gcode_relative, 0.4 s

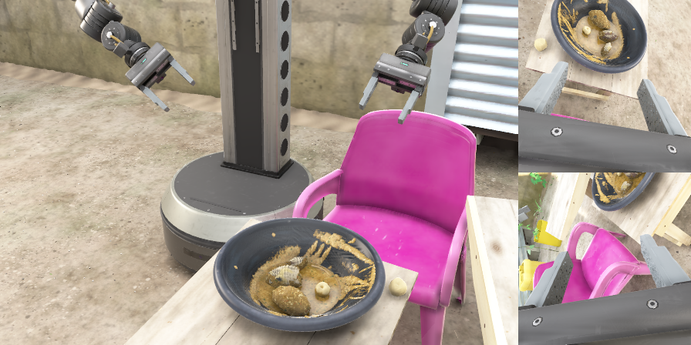R 410 64 702, 20 86 -48, 63 -48 -61, 75. L 320 522 700, 78 -18 -60, -8 -98 19, 77. Camera 1350 746 1101, -79 -40 -47, -44 90 -2

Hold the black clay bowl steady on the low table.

T1 G91 G1 X31.3 Y55.8 Z-0.5 A-1.0 B12.1 C-11.2 S66.0
T2 G91 G1 X42.4 Y38.7 Z3.7 A4.0 B3.0 C0.1 S67.0
